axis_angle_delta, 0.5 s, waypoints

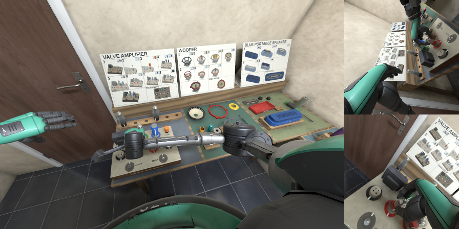R 374 84 117, 4 4 -100, 98 17 5, 16, tips 14 31 124, 23 61 125, 5 63 124, -10 43 56, -22 42 51. L 431 332 241, 53 -7 -85, -28 93 -25, 96, tips 15 12 123, 21 -106 124, 4 -106 125, -13 -107 122, -28 -104 102. Base. Head -14 46. Camera 87 -20 603, 66 -17 -73, -25 -97 1

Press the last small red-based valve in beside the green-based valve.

right position: 0.1 -0.1 -1.5; rotation: -0.81 0.58 -0.10 0.4; gripper: 0.1; thumb: 0.5 3.8 -1.9; index: -0.3 -1.9 -0.8; middle: 0.1 -1.9 -0.9; ring: 0.0 0.0 0.0; little: 0.0 0.0 0.0
left position: 0.2 0.0 -0.1; rotation: -0.17 0.99 0.00 0.1
base: 0.0 0.0 0.0
head: -0.1 -0.1
